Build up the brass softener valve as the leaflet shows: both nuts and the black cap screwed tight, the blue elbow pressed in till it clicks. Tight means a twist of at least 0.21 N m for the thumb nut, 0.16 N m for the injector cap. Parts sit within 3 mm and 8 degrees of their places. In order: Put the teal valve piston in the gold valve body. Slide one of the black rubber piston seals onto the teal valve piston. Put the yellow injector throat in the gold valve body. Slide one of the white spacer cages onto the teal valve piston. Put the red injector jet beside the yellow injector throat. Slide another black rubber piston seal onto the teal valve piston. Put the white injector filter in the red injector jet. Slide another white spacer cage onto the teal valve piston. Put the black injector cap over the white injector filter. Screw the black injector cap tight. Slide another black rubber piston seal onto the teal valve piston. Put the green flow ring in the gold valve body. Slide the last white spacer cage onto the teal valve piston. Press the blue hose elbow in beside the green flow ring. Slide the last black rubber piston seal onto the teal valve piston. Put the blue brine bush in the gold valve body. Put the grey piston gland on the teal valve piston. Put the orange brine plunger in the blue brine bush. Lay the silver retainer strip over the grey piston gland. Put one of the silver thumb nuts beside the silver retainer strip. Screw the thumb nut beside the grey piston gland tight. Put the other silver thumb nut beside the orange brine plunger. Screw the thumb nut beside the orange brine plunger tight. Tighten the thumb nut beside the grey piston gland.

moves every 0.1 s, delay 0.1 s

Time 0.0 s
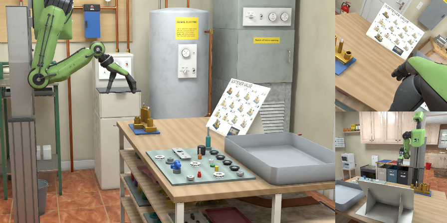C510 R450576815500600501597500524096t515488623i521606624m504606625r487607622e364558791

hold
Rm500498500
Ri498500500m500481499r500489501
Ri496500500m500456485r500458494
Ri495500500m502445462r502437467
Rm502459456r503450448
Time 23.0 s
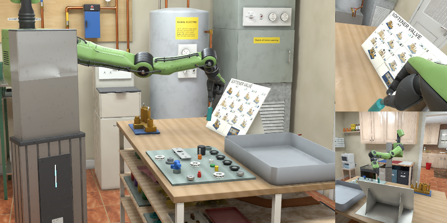C510 R555581816485599504561506579000t515538625i516556626m506544567r490542558e479539793

R492475545496503504500
R490476545496504504500
R487478545495505503500
R485479545494505502500
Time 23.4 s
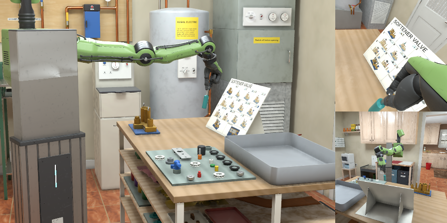C510 R552572833480598499564514575000t515538625i516556626m506544567r490542558e478530799

R483480545495505501500
R481481545495505500500
R480482544495505499500t503508498
R479482544495506498500
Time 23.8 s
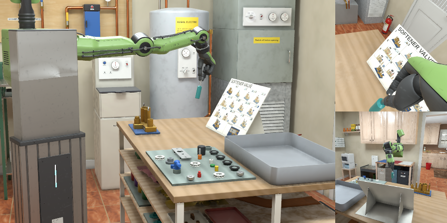C510 R544563855477597491570523568000t515538625i516556626m506544567r490542558e474520813

R476485543496506498500
R474488543496506498500
R471492542495506498500
R469496541495506498500
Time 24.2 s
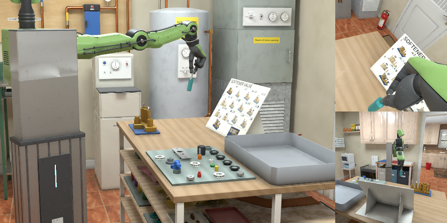C510 R534557873479597486576525559000t516537625i516556626m506544567r490542558e467517825

R468499539495506498500
R468501535496506498500
R473502528497505498500
R480501520498503498500
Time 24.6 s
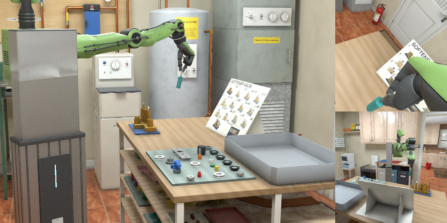C510 R521557889480596481582526551000t516537625i516556626m506544567r490542558e459518835

R489500510t500509497
hold
R500499499500500500500
hold
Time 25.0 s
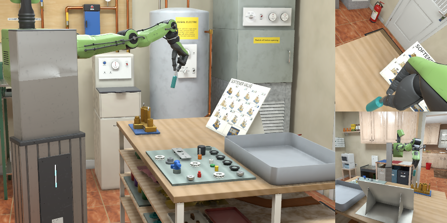C510 R517558893482596481583526549000t516538625i516556626m506544567r490542558e457518837

B500500499
B500500488
B500500471
R502500498 B500500455
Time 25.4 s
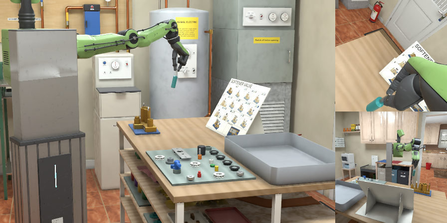C510 R520558890481596481585526547000t515538625i516556626m506544567r490542558e461518833

R503500497 B500500450
B500500456
B500500474
R497499502
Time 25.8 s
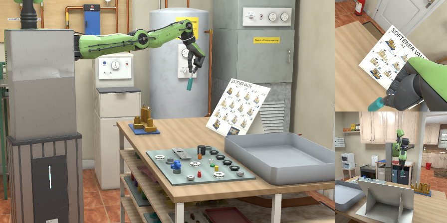C510 R540558868479596484590526535000t515538625i516556626m506544567r490542558e472518822

R496499503
hold
hold
hold
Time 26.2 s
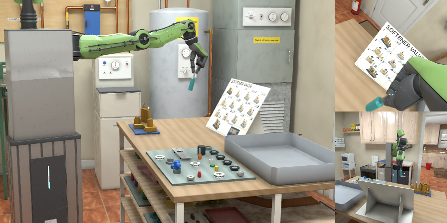C510 R540558868479596484590526535000t515538625i516556626m506544567r490542558e472518822

R493500509499501499500
R485502520498503498500
R476504531498505496500
R471505536498506495500
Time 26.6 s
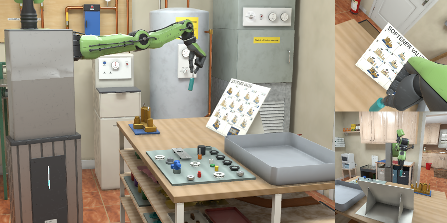C510 R536558874480597483592524532000t515538625i516556626m506544567r490542558e468520827

R467507537498506495500
R465509535499506494500
R464511533499506494500
R462513531500505494500
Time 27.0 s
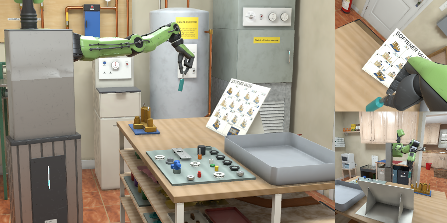C510 R522562889487598482596517523000t515538625i516556626m506544567r490542558e461528835

R460514529501505494500
R459516526502505493500
R458517523503504493500
R457519520504504494500
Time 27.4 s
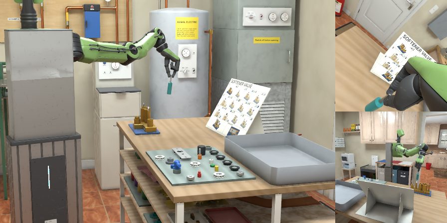C510 R505569902496599484599506516000t515538625i516556626m506544567r490542558e454539839

R456520517505504494500
R456521513505503494500
R457521509506502495500
R459521505507502496500
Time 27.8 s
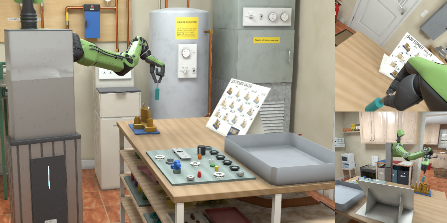C510 R490576908504599491599497511000t515538625i516556626m506544567r490542558e450549839

R466517502506502497500
R475513500504501498500
R487507500502500500500
hold
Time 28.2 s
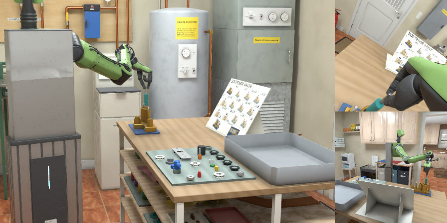C510 R474585910510600499599491509000t515538625i516556626m506544567r490542558e448559836

hold
hold
hold
hold
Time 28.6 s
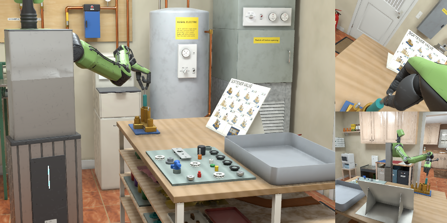C510 R474585910509600499599491509000t515538625i516556626m506544567r490542558e447559836

hold
R500499499
hold
hold
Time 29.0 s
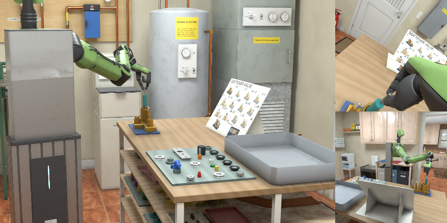C510 R474585910509600499599491509000t515538625i516556626m506544567r490542558e447559836

hold
R501500498501502499500
R502500496501504499500t502508498
R502500495501505500500
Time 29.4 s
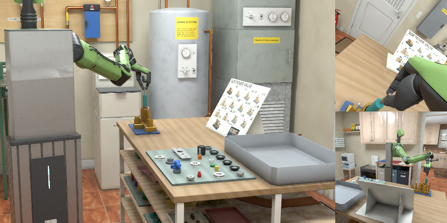C510 R475585909510600500599490507000t515538625i516556626m506544567r490542558e448559836

R502501495500505500500
R502502496500503500500
R501504498
R500504500500501500500
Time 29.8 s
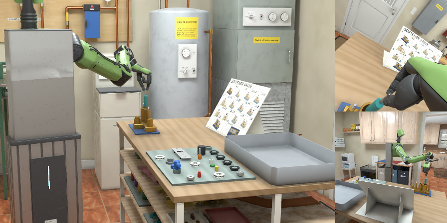C510 R476586908510600500600490501000t516538625i516556626m506544567r490542558e448559835

R499504500
R499504500
R499504500
R500504500
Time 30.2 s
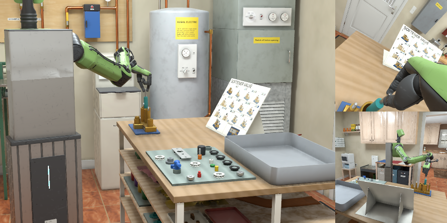C510 R475588908509600500600491500000t516538625i516556626m506544567r490542558e448560835

R500504500
hold
hold
hold
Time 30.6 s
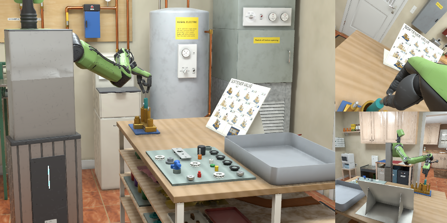C510 R475589908509600500600491500000t516538625i516556626m506544567r490542558e448561835

R498511499500501500500
R498522498
R498526499500501500500
R499523500
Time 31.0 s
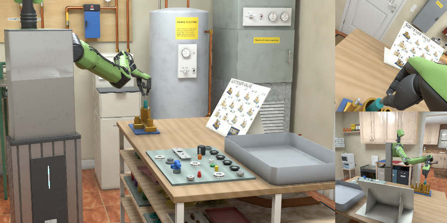C510 R475595907509600499600491499000t516538625i516556626m506544567r490542558e447563834

R500517499
R500510499
R499506500
R499505500500499500500
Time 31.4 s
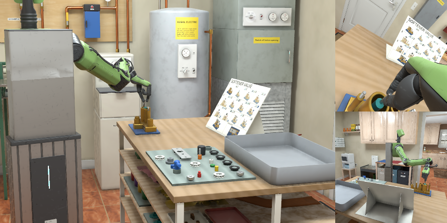C510 R475602907509600499600491499000t516538625i516556626m506544567r490542558e446565833

R500505500
R500505500
R500505500
R500505500t501506498i501494498
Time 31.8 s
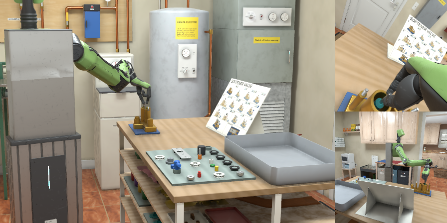C510 R475604907509600500600491500000t516538625i516556626m506544567r490542558e446566833

Rt500502499i500498499
Rt500499500i500501500
Rt500498500i500502500
Rt500497500i500503500
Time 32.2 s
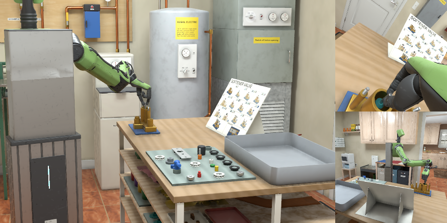C510 R475605907509600500600491500000t515536625i516558626m506544567r490542558e445566833

Rt500496500i499504500
Rt500494500i499506500m500500502r500499503
Rt500496499r500499505
Ri500502499m500500502r500499505
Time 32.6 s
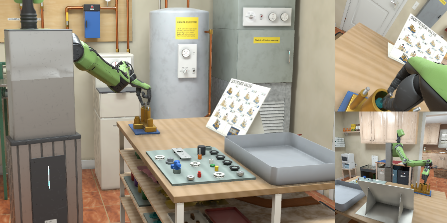C510 R475605907509600500600491500008t515531625i516563626m506544568r490541561e445566833

Rm500500502r500499504
Rm500500502r500499503
Rt500501500m500500502
Rm500500502r500500501
Rm500500502
Rm500500502
